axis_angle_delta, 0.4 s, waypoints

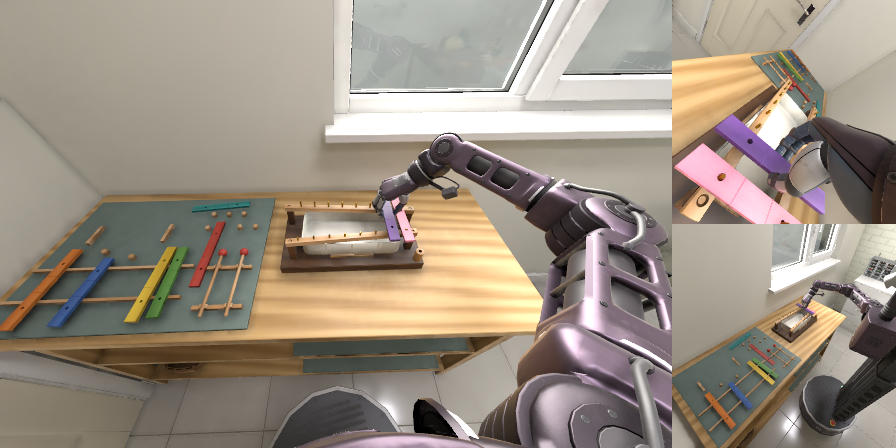R 514 -252 132, 9 -2 -100, 18 98 0, 21, tips 12 22 105, 20 56 105, 6 56 105, -8 36 47, -18 35 43. Base. Head -13 47. Camera 128 -21 549, 66 -15 -73, -22 -97 0

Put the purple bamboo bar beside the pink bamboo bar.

position: 0.0 -0.1 -0.6; rotation: -0.38 -0.75 0.55 0.2; gripper: 0.7; thumb: 0.1 1.3 -0.3; index: 0.0 -0.6 -0.1; middle: 0.0 -0.8 -0.3; ring: 0.0 -0.1 0.1; little: 0.0 0.0 0.0
base: 0.0 0.0 0.0
head: 0.1 0.0
